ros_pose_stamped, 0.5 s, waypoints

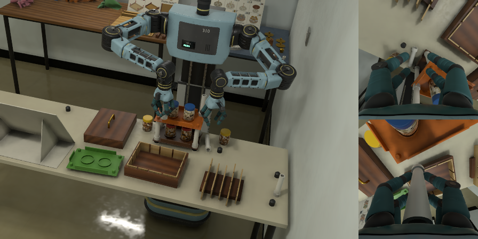R 428 -80 221, 1 0 -100, 42 91 0, 17, tips 19 -17 130, 19 16 130, -19 6 127, -19 -7 127. L 387 148 205, 0 0 -100, 49 -87 0, 34, tips 18 25 131, 19 -25 131, -19 -25 131, -19 25 131. Base. Camera 1936 235 1247, -82 -13 -56, -21 97 9
right_pose: {position: {x: 0.4276, y: -0.0805, z: 0.2211}, orientation: {x: 0.217, y: 0.976, z: 0.001, w: 0.002}}
right_gripper: {position: 0.0168}
right_thumb: {thumb_x: 0.0187, thumb_y: -0.0169, thumb_z: 0.1304}
right_index: {index_x: 0.0186, index_y: 0.0161, index_z: 0.1302}
right_middle: {middle_x: -0.0186, middle_y: 0.0064, middle_z: 0.1273}
right_ring: {ring_x: -0.0186, ring_y: -0.0070, ring_z: 0.1274}
left_pose: {position: {x: 0.3869, y: 0.1479, z: 0.2053}, orientation: {x: 0.968, y: 0.252, z: 0.002, w: 0.001}}
left_gripper: {position: 0.0341}
left_thumb: {thumb_x: 0.0185, thumb_y: 0.0251, thumb_z: 0.1307}
left_index: {index_x: 0.0186, index_y: -0.0252, index_z: 0.1312}
left_middle: {middle_x: -0.0186, middle_y: -0.0250, middle_z: 0.1311}
left_ring: {ring_x: -0.0186, ring_y: 0.0248, ring_z: 0.1307}
base: {forward: 0.0000, left: 0.0000, turn_left: 0.000}

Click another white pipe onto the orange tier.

right_pose: {position: {x: 0.3874, y: -0.1072, z: 0.2063}, orientation: {x: 0.031, y: 1.000, z: 0.002, w: -0.001}}
right_gripper: {position: 0.0018}
right_thumb: {thumb_x: 0.0187, thumb_y: -0.0074, thumb_z: 0.1267}
right_index: {index_x: 0.0186, index_y: 0.0020, index_z: 0.1242}
right_middle: {middle_x: -0.0186, middle_y: 0.0036, middle_z: 0.1261}
right_ring: {ring_x: -0.0186, ring_y: -0.0042, ring_z: 0.1262}
left_pose: {position: {x: 0.3868, y: 0.1481, z: 0.2052}, orientation: {x: 0.968, y: 0.251, z: 0.001, w: 0.000}}
left_gripper: {position: 0.0339}
left_index: {index_x: 0.0186, index_y: -0.0253, index_z: 0.1311}
left_middle: {middle_x: -0.0186, middle_y: -0.0254, middle_z: 0.1310}
left_ring: {ring_x: -0.0186, ring_y: 0.0249, ring_z: 0.1307}
